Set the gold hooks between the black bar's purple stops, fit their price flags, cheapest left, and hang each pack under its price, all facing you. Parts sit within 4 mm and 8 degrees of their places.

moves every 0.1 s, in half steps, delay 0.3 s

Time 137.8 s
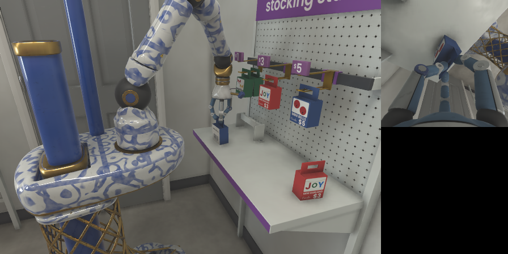C522 R532583486500600500407500462021t500500643i523515647m477515647e500468432

R519462445503564495500
R521460437506574493500
R522460433506578493500
R523462431507578496500
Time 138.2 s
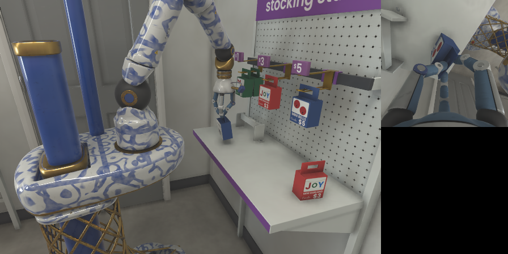C522 R535575480502600501401503486020t500499643i523514646m477512646e493464429

R523464431507576496500
R522462433510576494500
R522462433510578494500
R522462433511578496500
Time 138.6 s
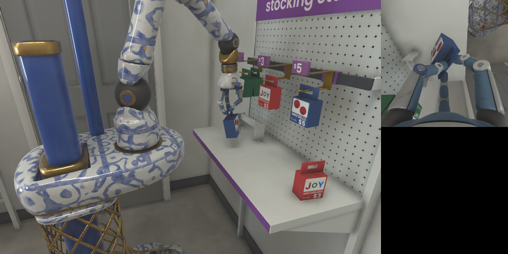C522 R540567466508600504409506542020t500499643i523514646m477512646e481459426

R524462434513576497500
R524462434514576495500
R522462433514576495500
R522464433515576497500
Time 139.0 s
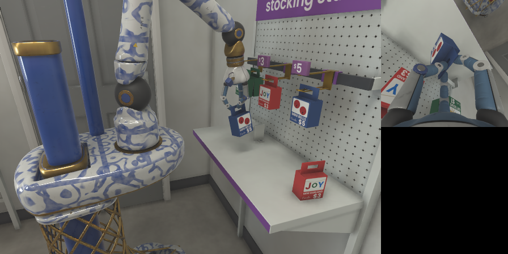C522 R545559452514599506447503584020t500499643i523514646m477512646e470456424

R522464433517576498500
R524462434519576498500
R524462434519574496500
R524464434519574498500
